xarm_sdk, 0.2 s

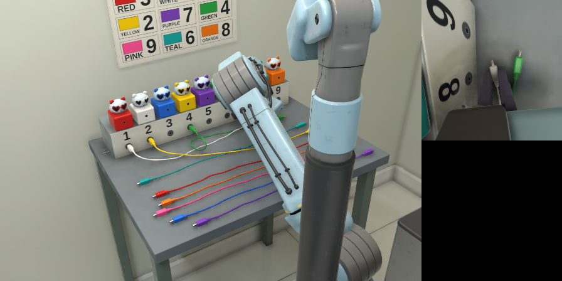R 659 -247 19, 19 -47 -86, -97 -20 -10, 11. Base. Camera -337 468 666, 76 -39 -52, -48 -88 -5
arm.set_servo_cartesian([659.5, -247.0, 18.8, -173.1, -29.6, -81.8])
arm.set_gripper_position(128)
base.move(0.0, 0.0, 0.0)

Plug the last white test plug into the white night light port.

arm.set_servo_cartesian([654.5, -237.4, 39.8, -173.1, -29.7, -79.3])
arm.set_gripper_position(0)
